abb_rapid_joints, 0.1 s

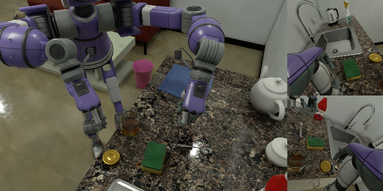R joints 148 37 -104 107 -100 65 -121, 553 -66 144, 0 0 -100, 97 26 0, 73, tips 15 3 125, 24 91 126, 6 90 125, -10 40 66. L joints 132 45 -91 72 109 -60 6, 646 183 138, -11 -27 -96, -91 41 0, 14, tips 17 -25 107, 17 -65 108, 7 -43 74, -10 -40 66. Torso joints 374. Camera 1032 -70 694, -66 23 -71, 34 94 -1
T_ROB_R: MoveAbsJ [148.0,37.4,-104.1,106.9,-99.6,65.2,-120.8], vmax, fine, tool0;
T_ROB_R: g_MoveTo 72.7;
T_ROB_R: Set_thumb [14.9,3.0,124.6];
T_ROB_R: Set_index [23.8,90.9,125.7];
T_ROB_R: Set_middle [6.5,90.4,125.0];
T_ROB_R: Set_ring [-9.9,40.4,65.7];
T_ROB_L: MoveAbsJ [131.9,45.2,-91.4,71.9,108.8,-60.5,6.3], vmax, fine, tool0;
T_ROB_L: g_MoveTo 14.1;
T_ROB_L: Set_thumb [17.3,-25.3,106.6];
T_ROB_L: Set_index [17.4,-65.4,107.8];
T_ROB_L: Set_middle [6.6,-43.4,74.4];
T_ROB_L: Set_ring [-10.3,-40.1,66.1];
Set_torso [374.2];

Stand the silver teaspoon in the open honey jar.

T_ROB_R: g_MoveTo 73.0;
T_ROB_R: Set_thumb [15.0,2.8,124.6];
T_ROB_R: Set_index [23.8,91.1,125.7];
T_ROB_R: Set_middle [6.4,90.6,125.0];
T_ROB_R: Set_ring [-9.9,40.5,65.8];
T_ROB_L: MoveAbsJ [129.6,43.1,-92.4,70.6,103.8,-58.8,-1.5], vmax, fine, tool0;
T_ROB_L: g_MoveTo 9.4;
T_ROB_L: Set_thumb [17.7,-31.6,104.5];
T_ROB_L: Set_index [18.4,-60.4,105.8];
T_ROB_L: Set_middle [6.1,-43.4,73.4];
T_ROB_L: Set_ring [-10.3,-39.7,65.9];
